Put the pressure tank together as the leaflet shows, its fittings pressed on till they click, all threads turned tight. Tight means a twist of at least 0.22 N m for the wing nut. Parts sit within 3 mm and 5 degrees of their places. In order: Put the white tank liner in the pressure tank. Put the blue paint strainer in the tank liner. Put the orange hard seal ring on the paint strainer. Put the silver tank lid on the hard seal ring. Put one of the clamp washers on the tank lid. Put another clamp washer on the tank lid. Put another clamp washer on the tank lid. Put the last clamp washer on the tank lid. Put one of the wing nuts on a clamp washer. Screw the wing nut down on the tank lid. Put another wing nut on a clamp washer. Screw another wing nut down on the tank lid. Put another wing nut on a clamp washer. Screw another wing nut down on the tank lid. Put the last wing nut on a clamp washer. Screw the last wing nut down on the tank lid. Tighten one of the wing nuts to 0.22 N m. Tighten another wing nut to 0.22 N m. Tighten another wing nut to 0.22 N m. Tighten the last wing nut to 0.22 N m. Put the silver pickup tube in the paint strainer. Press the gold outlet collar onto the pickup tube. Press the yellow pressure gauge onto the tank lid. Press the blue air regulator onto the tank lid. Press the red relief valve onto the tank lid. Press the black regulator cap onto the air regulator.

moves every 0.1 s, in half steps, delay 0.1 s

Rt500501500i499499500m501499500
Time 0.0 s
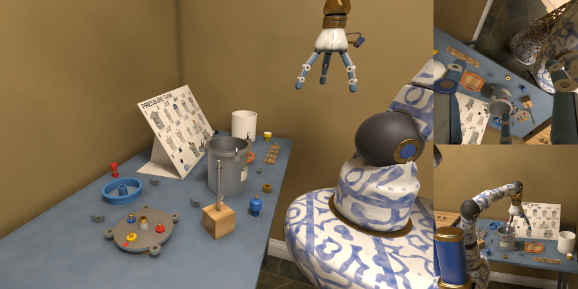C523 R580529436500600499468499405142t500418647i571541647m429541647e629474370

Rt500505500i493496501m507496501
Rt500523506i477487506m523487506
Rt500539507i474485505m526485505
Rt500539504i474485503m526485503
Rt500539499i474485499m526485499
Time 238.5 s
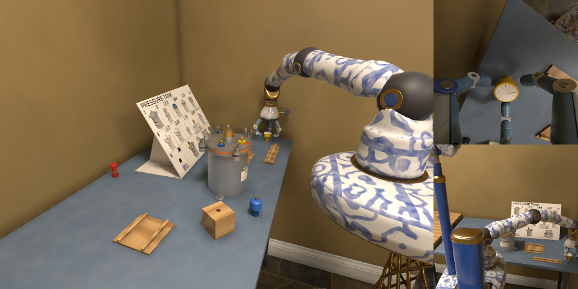C523 R564607538500600500464500407055t500465637i531517637m469518637e576516462

hold
Rt500502498i498499497m502499497
Rt500506496i496498496m504498496
Ri496498496m504498496
Rt500503498i496498498m504498498
Ri497498499m503498499
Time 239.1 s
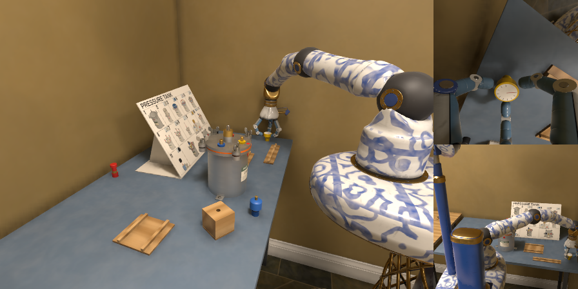C523 R564607538500600500464500407045t500470633i527515633m473516633e576515462

Ri495497500m504497500
Rt500501500i495497500m504497500
Rt500502500i495498500m504498500
Rt500503500i498499500m504498500
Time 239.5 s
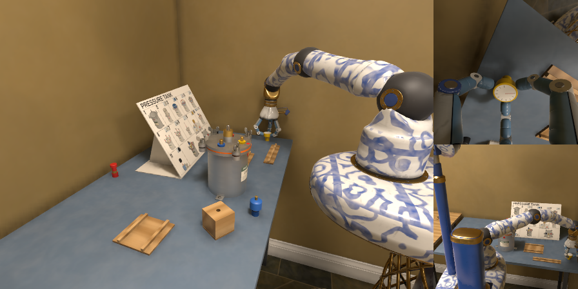C523 R564607538500600500464500407037t500471633i522513633m478513633e576515462

Rt500506500i500500499m501500500
Rt500504498i494497497m505497497
Rt500511494i483490489m515491490
Rt500517489i475485481m523486481
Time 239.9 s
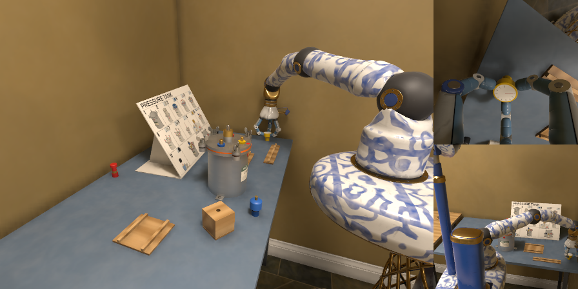C523 R564607538500600500464500407035t500473633i521513633m479513633e576515462

Rt500519488i475485479m525486480
R499494497i476486480m524486482
R495470491
R490442478t500518490i475486480e478442481
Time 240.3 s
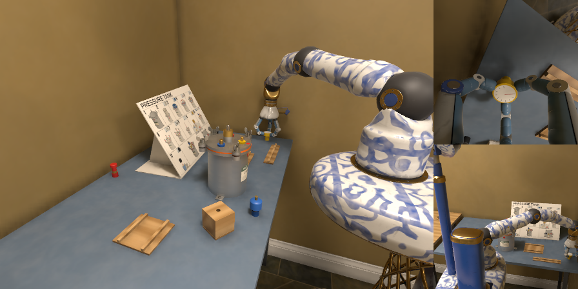C523 R564604537500600501464500407032t500475632i520512632m479512631e576513462

R479430447498498499500e464408458
R465432415498496499500
R459434395499494497500
R457436389499494497500
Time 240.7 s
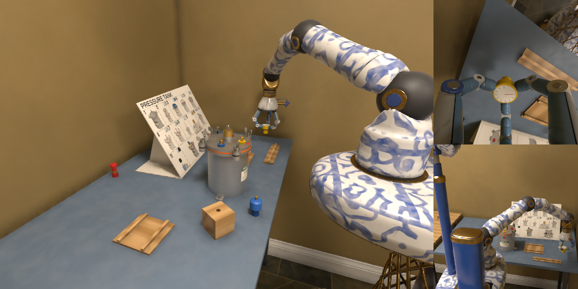C523 R558590522500600501466501406032t500475632i520512632m479512631e568490449

R456438387498494499500
R456440387498494499500
R458440388496494498500e488426412
R458440388497494497500
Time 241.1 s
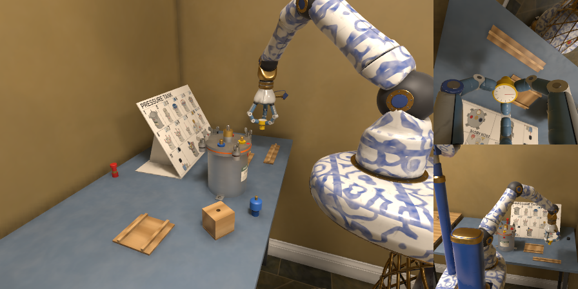C523 R549577498499600501469501405032t500475632i520512632m479512631e565470431

R455440389497494497500
R457438389496494498500
R458438388496494498500
R458440388498494499500
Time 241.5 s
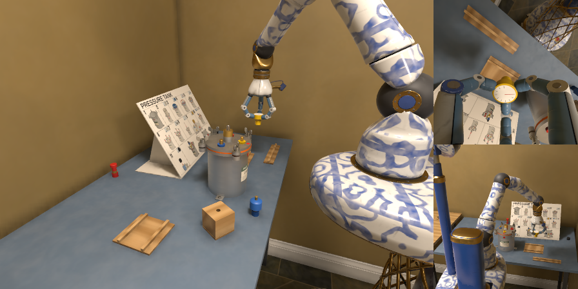C523 R539564475500600501473501404032t500475632i520512632m479512631e568457412

R456442387498494499500
R456446387499494497500
R455462384499494497500e528476440
R452482381498494499500m525487482
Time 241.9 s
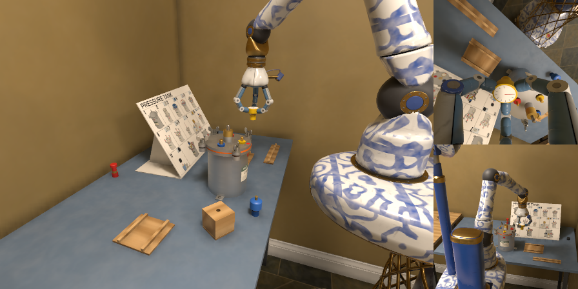C523 R531554454500600502477501403032t500475632i520512632m479512631e575451400

R454496386498494499500
R460504397
R470508424498496499500
R481506453
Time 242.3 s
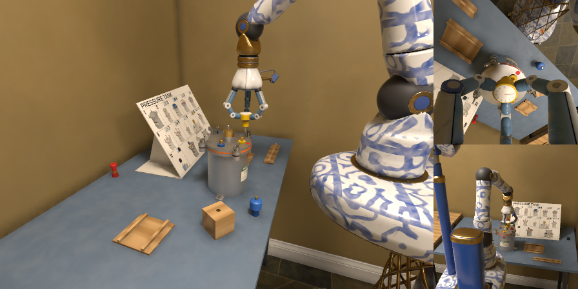C523 R521554429500600501481501402032t500475632i520512632m480512631e579448390

R492502479
hold
hold
R500500500
hold
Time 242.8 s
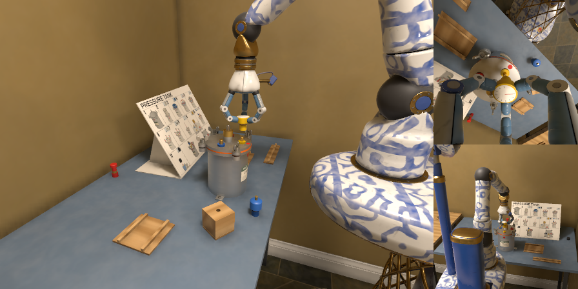C523 R520554426500600501481501402032t500475632i520512632m480512631e579448390

hold
R500518500500498500500
R499536502502496501500
R499534502
R500522500502500501500
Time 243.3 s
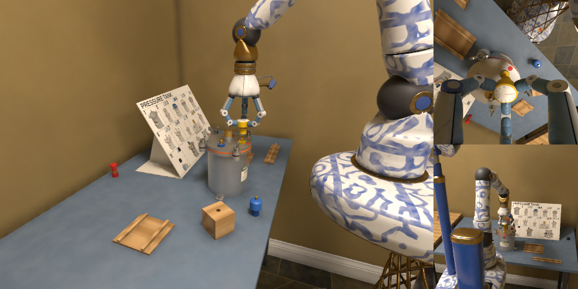C523 R520560426500600501483501401032t500475632i520512632m480512631e575449390

R502510501
hold
hold
R500500500
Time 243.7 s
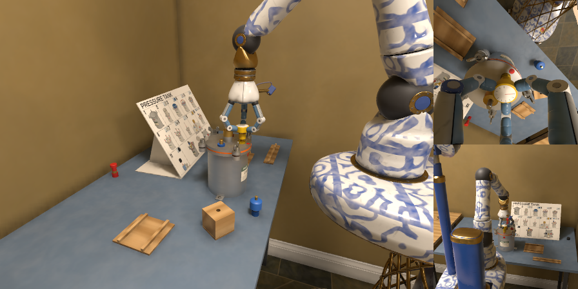C523 R520562427500600502483502402032t500475632i520512632m480512631e575449390

R500502500
R501510498
R501520498
R501524498
R503522499
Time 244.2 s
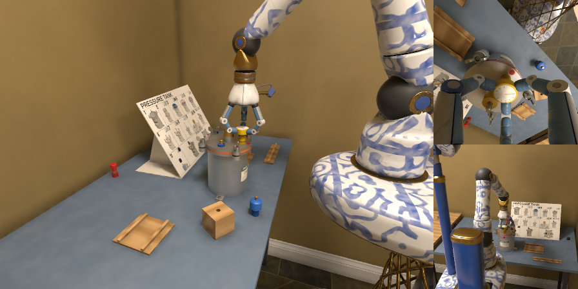C523 R520564427499600502483502402032t500475631i520512632m480512631e573450391

R501522498t500518490m523486482
hold
hold
R500512500
R500504500
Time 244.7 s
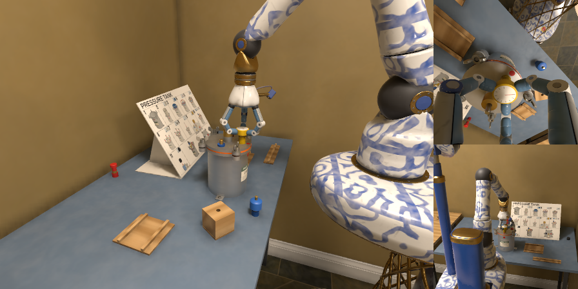C523 R520564426499600502483502402033t500474631i520512631m480512630e573450391

R500498500
R500494500
R500494500
R500494500
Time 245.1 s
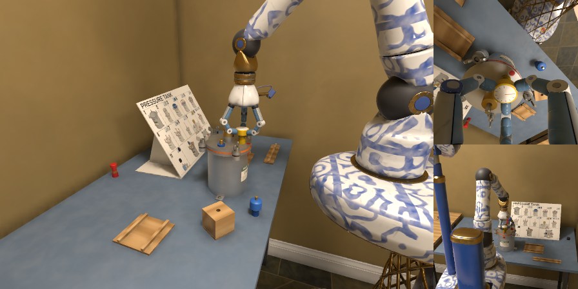C523 R520564427500600502483502402032t500475631i520512632m480512631e574450391

hold
hold
R500500500
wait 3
R500496500t500511494i484490489m516490490
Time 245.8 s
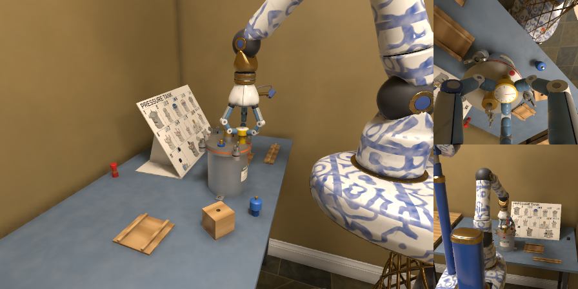C523 R520564427500600502483502402032t500475631i520512632m480512631e573450391

R500494500t500502499i497498499m503498499
Rt500499500i501500500m500500501
R500492500t500499500i501501500m499501500
R501470498t500498499i501501499m499501499
R502448495t500498499i501501499m498501499
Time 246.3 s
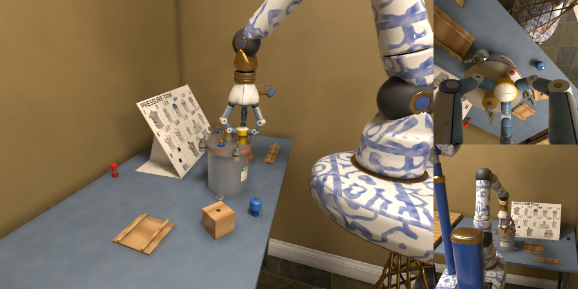C523 R520562426500600502483502402037t500472632i522514634m478514633e575449390

R507448479t500494502i506503500m494503501
R512466457t500496502i506503501
R518498429499500497500
R522530409
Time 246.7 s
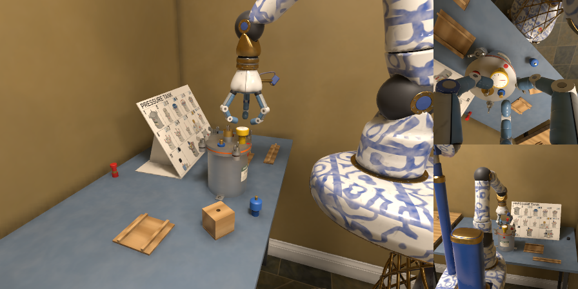C523 R521553420499600502483502402047t500468633i527516633m473516633e584446388

R521562413498500499500
R519586427m499500501
R514604447
R510610458496500500500
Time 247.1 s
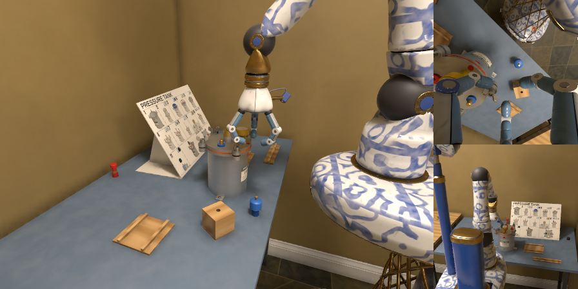C523 R526568403500600502483502402049t500468633i528517634m472516633e578448385

R508604466
R508590473
R506564481
R505540489
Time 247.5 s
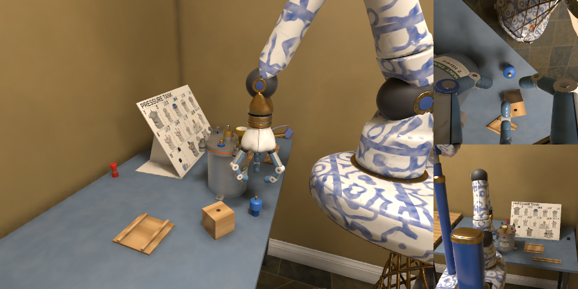C523 R527589396501600500483500401049t500468633i528517634m472516634e562455385

R502518495
hold
hold
hold
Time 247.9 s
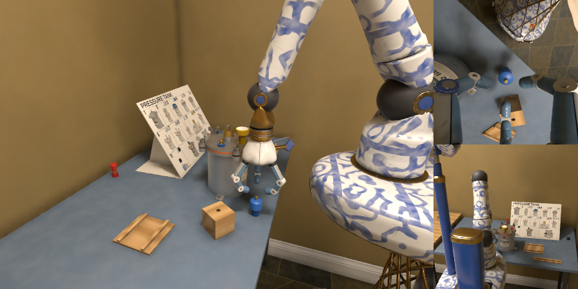C523 R528593395500600500483500401049t500468633i528517634m472516634e560456385

hold
R500524500
R498546499
R498556499
R500550500
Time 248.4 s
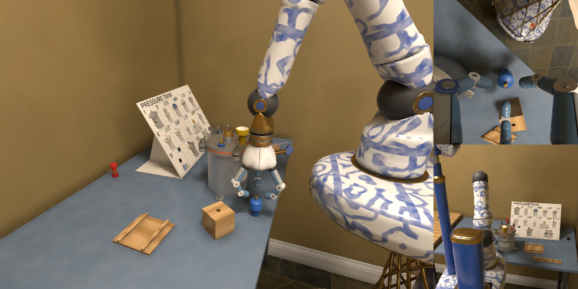C523 R527599395500600500483500401049t500468633i528517634m472516634e553461387

R500536500
R500522500
R500510500
hold
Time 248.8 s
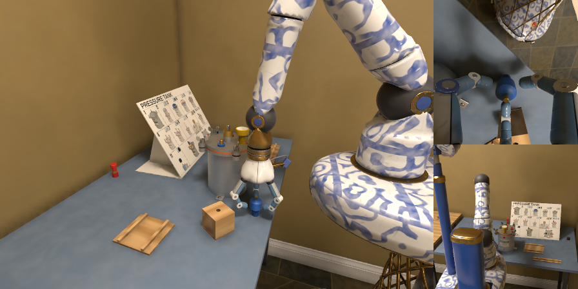C523 R527606395500600500483500401049t500468633i528517634m472516634e549465388

hold
hold
Rt500505499i496497499m504498499
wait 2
Rt500501500i495497499m504497499
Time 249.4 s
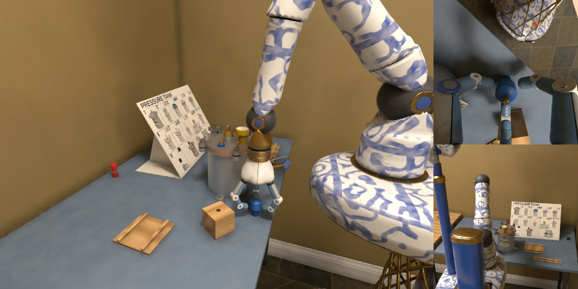C523 R527607395500600500483500401042t500472633i525514633m475515633e548465389

Rt500504500m505497499
Rt500507500i495498500
Rt500505500i496498500m504497500
Rt500503500i498499500m504498500
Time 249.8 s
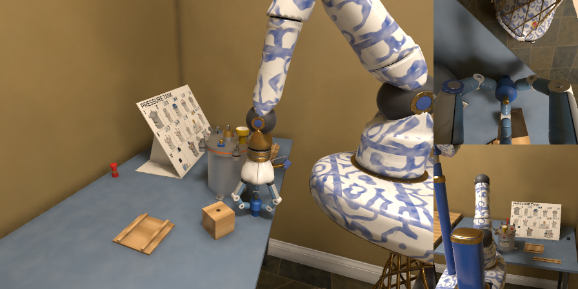C523 R527607395500600500483500401032t500477633i521512633m479512632e548465389

Rt500497500i501500500m502499500
Rt500505496i490494494m509495494
Rt500513491i481489486m517490487
Ri481489486m517490487
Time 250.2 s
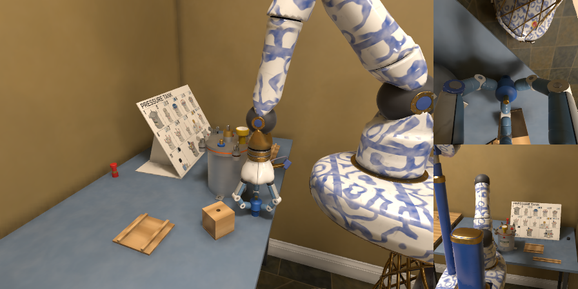C523 R527607395500600500483500401030t500476632i521512633m481511632e548465389

R500482500t500512493i482490488m516491489
R499450502i483490488e541466481
R497416507500496500500e570446474
R490388513500494500500t500513492i482489487m518491487
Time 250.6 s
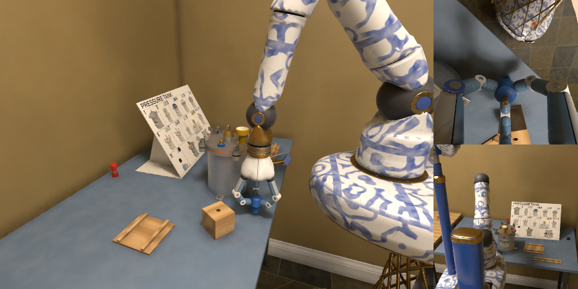C523 R527600395500600500483500401028t500477632i519511632m481510631e557459386

R485374520501492498500t500515491i480488485m520490485
R482368521501492498500t500517490i477487482m522489483
R480370522501490498500t500518489i476486481m523488482
R478374525501490498500
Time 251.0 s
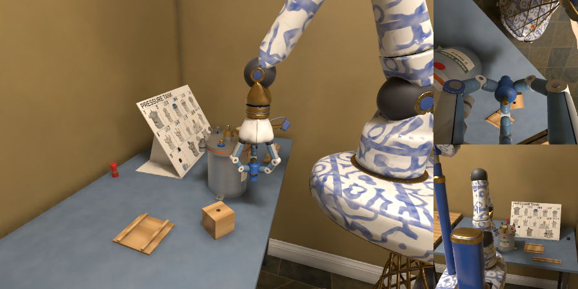C523 R524573398499600500489500401028t500478632i519511632m481510631e578448384

R469396537501486498500t500517489
R452430555501476498500
R435464570501470498500
R426492579500466500500
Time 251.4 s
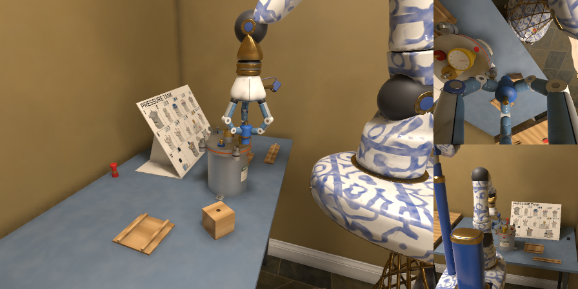C523 R516553408500600500503500400027t500478632i519511632m482510631e579448387

R436506570500470500500
R456510551500478500500
R475506526501488503500
R491502511
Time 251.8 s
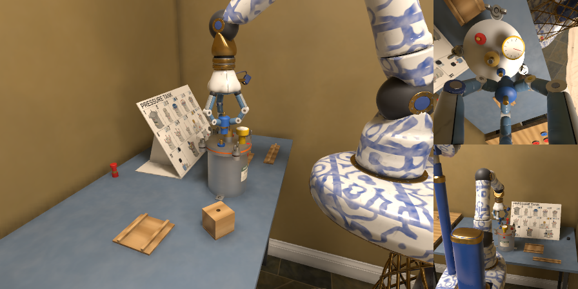C523 R504554420501600500522499402028t500478632i519511632m482510631e568452391

hold
hold
hold
hold
R501516498503500499500
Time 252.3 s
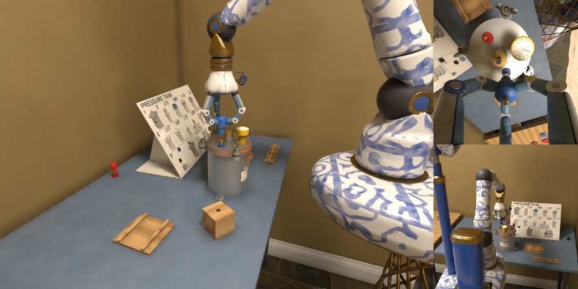C523 R503554421500600500522500403028t500478632i519511632m482510631e568452391

R501532498
R501532498503500499500e484508493
R500520500
R501508498
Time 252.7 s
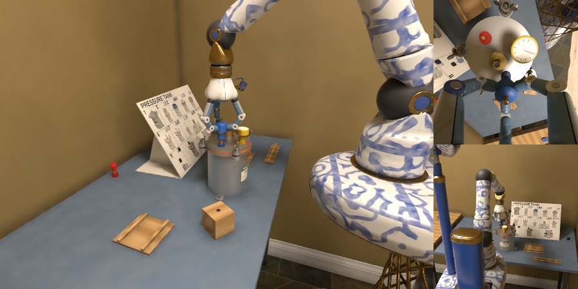C523 R504560421501600502523502403028t500478632i519511632m482510631e565454390

hold
hold
hold
R502510501
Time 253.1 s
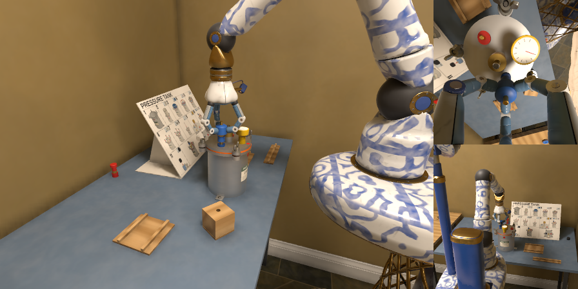C523 R504561421501600502522502403028t500478632i519511632m482510631e565454390

R502520501
R500524500
R500520500
R500520500
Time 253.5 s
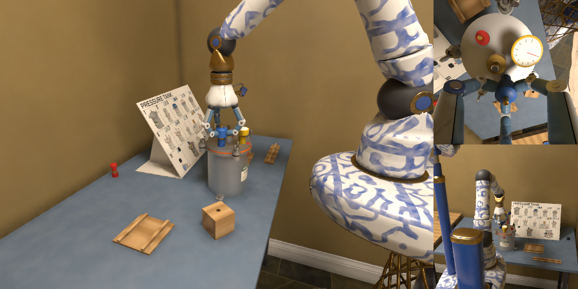C523 R504563421500600502522502403028t500478631i519511631m481510631e564454391

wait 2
R500510500
R500502500
R500498500
R500494500
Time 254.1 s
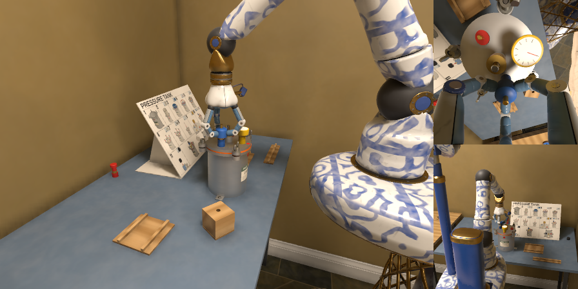C523 R504563421501600502522502403028t500478632i519511632m481510631e564455391

hold
hold
R500498500
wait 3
R500496500t500515490i479488483m520489484
R500494500500498500500t500507496i490494494m509495494
Rt500499500i500500501m500500501
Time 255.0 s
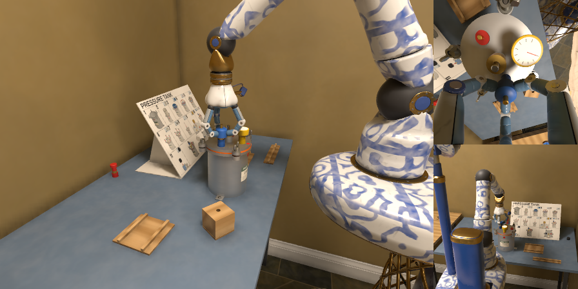C523 R504563421501600502523502403028t500478632i519511632m482510632e564454391

R500492500500500500500i501500500m499501500
R502474501t500498500i501501500m499501500
R502456501t500498499i501501499m498501499
R502442501t500496499i503502499m496502499
